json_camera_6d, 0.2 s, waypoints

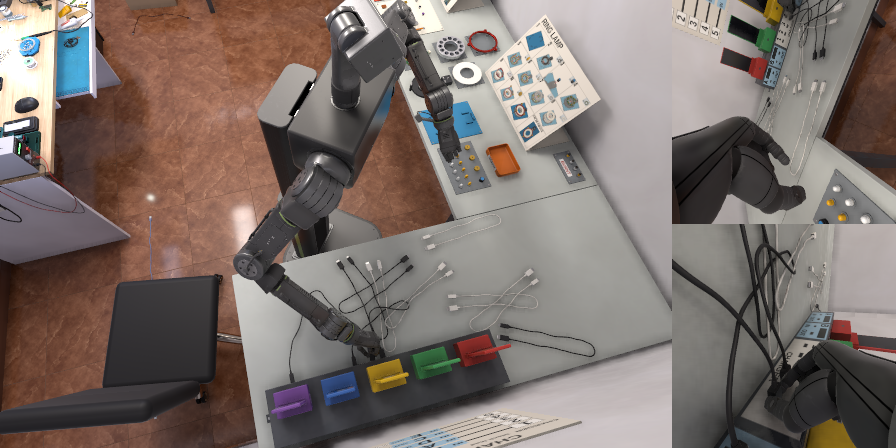R 112 415 1212, 20 89 40, 95 -28 16, 2, tips 18 30 102, 13 52 106, 5 38 53, -8 36 47, -18 35 43. L 390 -238 1320, 44 33 84, -2 -92 38, 16, tips 13 -19 105, 13 -59 105, 5 -36 62, -8 -34 55, -18 -33 50. Base. Camera 2103, -1 -38 -93
{"right": {"position": [0.112, 0.415, 1.212], "rotation": [-0.255, -0.348, 0.902, 0.947, -0.279, 0.160], "gripper": 0.002, "thumb": [0.018, 0.030, 0.102], "index": [0.013, 0.052, 0.106], "middle": [0.005, 0.038, 0.053], "ring": [-0.008, 0.036, 0.047], "little": [-0.018, 0.035, 0.043]}, "left": {"position": [0.390, -0.238, 1.320], "rotation": [-0.900, 0.185, 0.396, -0.023, -0.925, 0.380], "gripper": 0.016, "thumb": [0.013, -0.019, 0.105], "index": [0.013, -0.059, 0.105], "middle": [0.005, -0.036, 0.062], "ring": [-0.008, -0.034, 0.055], "little": [-0.018, -0.033, 0.050]}, "base": [0.000, 0.000, 0.000]}

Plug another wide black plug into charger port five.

{"right": {"position": [0.110, 0.425, 1.209], "rotation": [-0.251, -0.343, 0.905, 0.949, -0.274, 0.159], "gripper": 0.000, "thumb": [0.017, 0.060, 0.087], "index": [0.020, 0.017, 0.084], "middle": [0.005, 0.038, 0.053], "ring": [-0.008, 0.036, 0.048], "little": [-0.018, 0.035, 0.043]}, "left": {"position": [0.389, -0.237, 1.319], "rotation": [-0.900, 0.184, 0.396, -0.023, -0.925, 0.378], "gripper": 0.016, "thumb": [0.013, -0.019, 0.105], "index": [0.012, -0.059, 0.105], "middle": [0.005, -0.037, 0.062], "ring": [-0.008, -0.034, 0.055], "little": [-0.018, -0.033, 0.050]}, "base": [0.000, 0.000, 0.000]}
